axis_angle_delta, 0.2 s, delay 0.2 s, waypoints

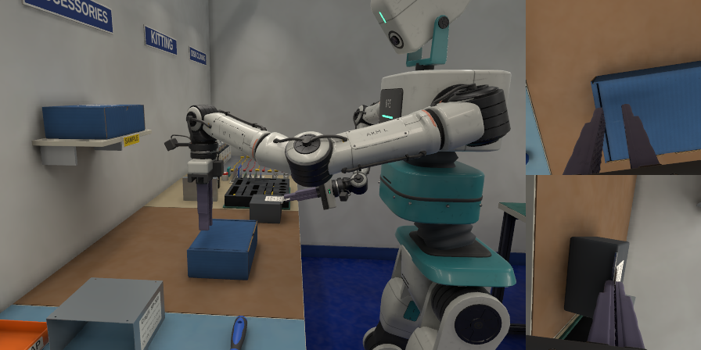R 394 -353 81, 97 -2 -24, 24 0 97, 0. L 593 89 136, 0 0 -100, -1 -100 0, 24. Base. Camera 387 946 449, 7 -97 -21, -100 -8 1

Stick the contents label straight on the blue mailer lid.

right position: -3.4 0.0 3.8; rotation: 0.03 -0.45 0.89 4.1; gripper: 0.0
left position: -0.1 -0.1 0.1; rotation: -0.53 0.79 0.31 0.2
base: 0.1 0.0 0.0
